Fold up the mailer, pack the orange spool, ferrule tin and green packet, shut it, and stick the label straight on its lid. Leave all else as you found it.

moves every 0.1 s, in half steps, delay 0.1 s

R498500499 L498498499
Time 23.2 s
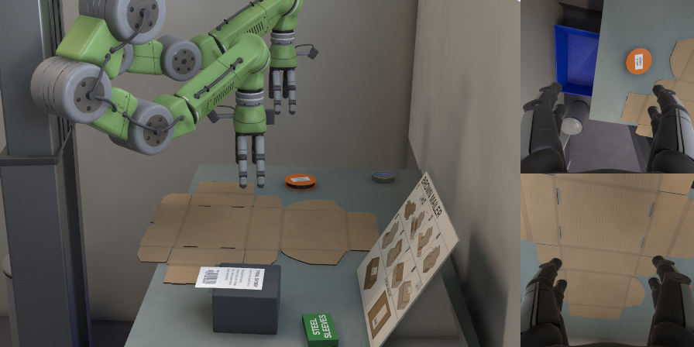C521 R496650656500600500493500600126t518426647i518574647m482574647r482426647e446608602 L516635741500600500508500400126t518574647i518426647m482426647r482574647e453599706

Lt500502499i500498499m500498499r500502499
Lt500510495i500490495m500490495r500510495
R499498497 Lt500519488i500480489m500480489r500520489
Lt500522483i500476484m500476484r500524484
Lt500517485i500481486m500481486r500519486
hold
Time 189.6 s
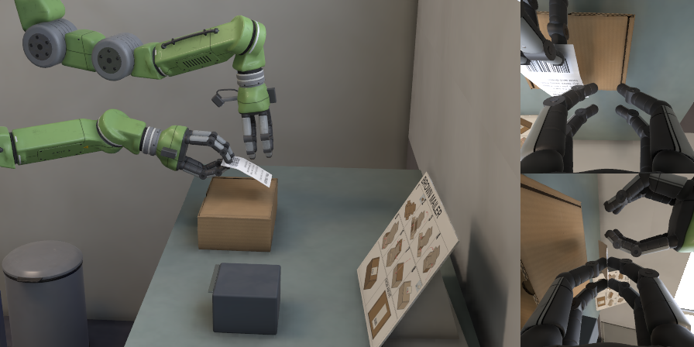C521 R484643653597523492523403499000t518494646i518507646m482507646r482494646e351624630 L503643670514599498509500600027t519521647i518479647m482479647r482521647e422596695

R497498497
Rm500493497
hold
hold
R496520499501500496500
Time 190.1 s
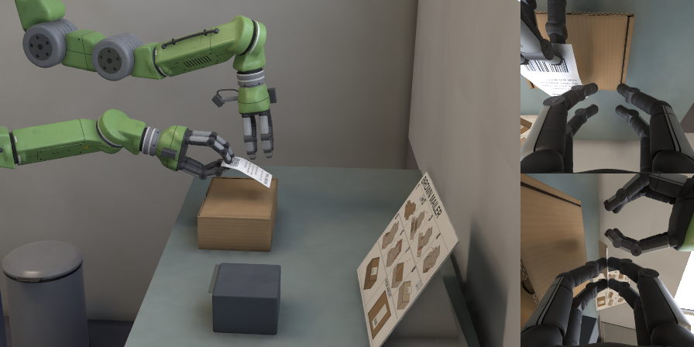C521 R484643652597523492523403499000t518494646i518507646m482507646r482494646e351624629 L503643670514599498509500600027t519521647i518479647m482479647r482521647e422596695

R494540500503500499500
R490546499503500509500
R492532499503500522500 L497500495
R490526499503500535500 L499510470501500503500
R492522499503500543500 L500520443501500509500
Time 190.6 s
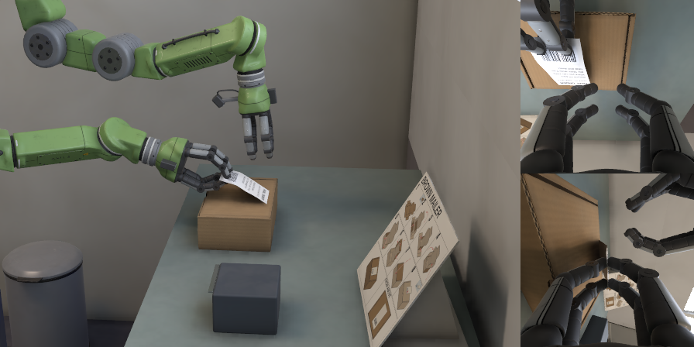C521 R483652652594532492532405497000t518494646i518507646m482507646r482494646e351625629 L503643669514599499509500600027t519521647i518479647m482479647r482521647e422596695

R494520500505500550500 L500526429501500511500
R496516501505500550500 L499530432501500511500
R497508503504500533500 L492536447501500509500
L485540463500500506500
R496500501501500504500 L480542479499500504500
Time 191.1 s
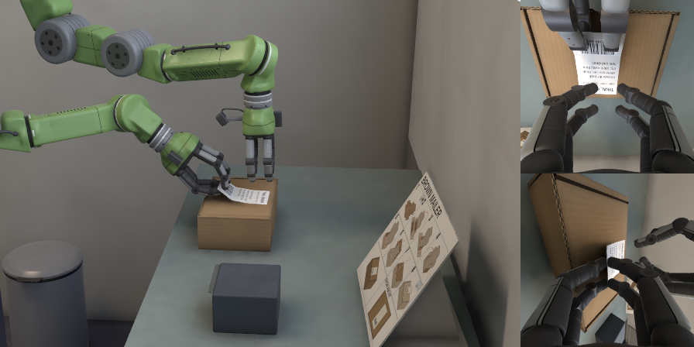C521 R481658652578563493562422494000t518494646i518507646m482507646r482494646e359617631 L502652653504600500509499600027t519521647i518479647m482479647r482521647e429592686

L478540489499500504500
L482536496
L486530498
R498498499 L492518499
R498494499501500498500 Lt499500500
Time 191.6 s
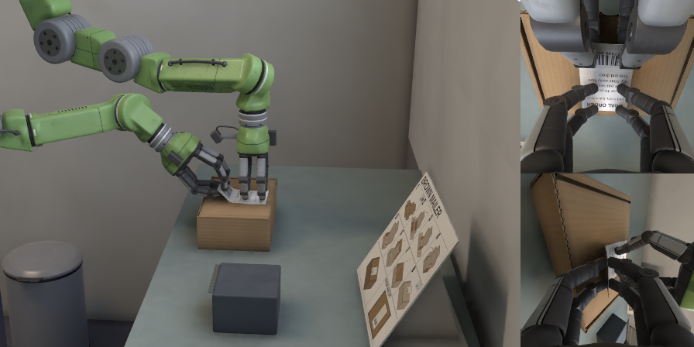C521 R481658652577564493563423494000t518494646i518507646m482507646r482494646e360616631 L499660651502600500509500600026t519521647i518479646m482479647r482521647e428595685

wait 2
L493514502
L493518502
hold
Lm500501500
Li500499501
